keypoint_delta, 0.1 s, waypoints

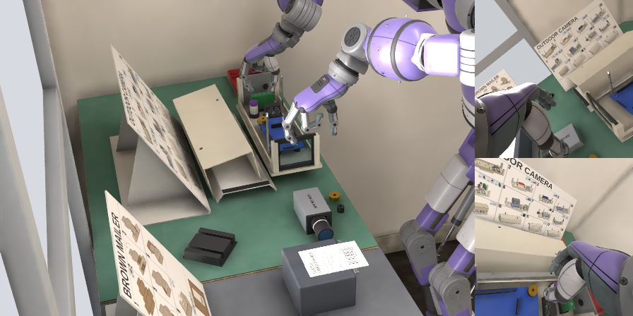R 6 842 1669, 0 100 1, -95 0 31, 33, tips 15 23 125, 24 70 125, 7 71 125, -10 40 66. L 109 813 1380, 0 100 -1, 97 0 23, 75, tips 15 -2 125, 24 -92 126, 6 -92 125, -10 -40 66. Base. Camera 959, -3 53 85, 100 6 0

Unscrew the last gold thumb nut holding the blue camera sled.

R501554491503500495496499502t499500500i500500500r500500500 L500500502505500500496500498t500500500i500500500m500500500r500500500 B500500500
